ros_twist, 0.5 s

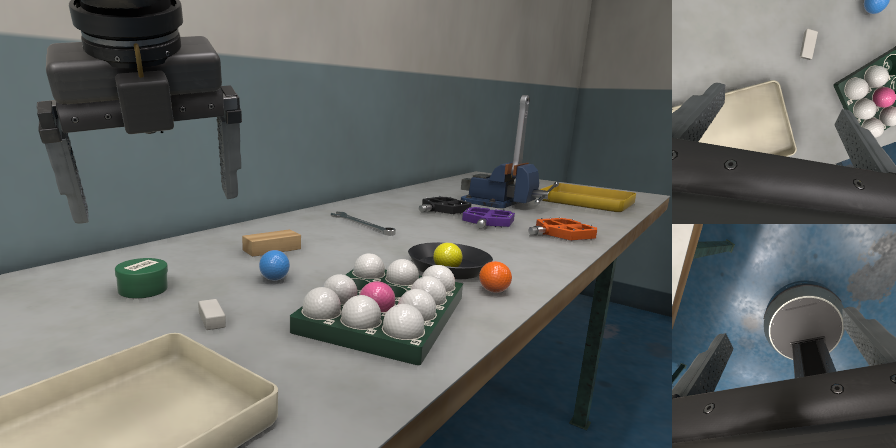R 455 38 229, 0 0 -100, 0 -100 0, 110. L 428 620 173, 38 1 -92, 30 -95 12, 110. Camera -5 511 258, 96 -9 -25, -9 -100 3

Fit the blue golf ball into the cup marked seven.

right_twist: {linear: {x: 0.000, y: 0.000, z: 0.000}, angular: {x: 0.00, y: 0.00, z: 0.00}}
right_gripper: {position: 0.110}
left_twist: {linear: {x: 0.200, y: -0.075, z: -0.105}, angular: {x: 0.10, y: -0.21, z: 0.04}}
left_gripper: {position: 0.110}
